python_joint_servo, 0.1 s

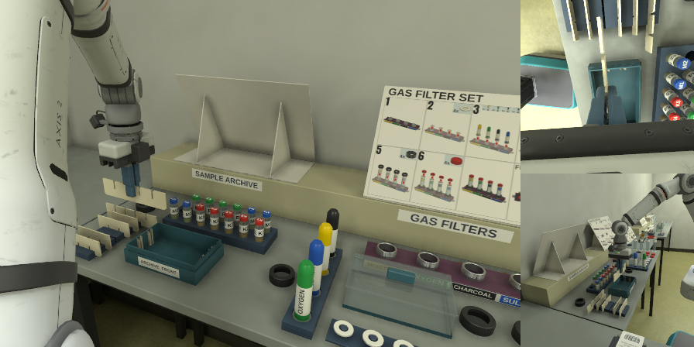R joints -47 29 98 0 53 -55, 431 402 164, 0 1 -100, 98 21 0, 2. Torso joints 524. Camera 42 -227 486, 75 55 -37, 60 -80 3
arm.servo_j([-0.824, 0.501, 1.705, 0.008, 0.929, -0.967])
arm.gripper.move(0.002)
torso.move(0.524)

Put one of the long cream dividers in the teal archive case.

arm.servo_j([-0.741, 0.462, 1.824, 0.003, 0.853, -1.047])
arm.gripper.move(0.000)
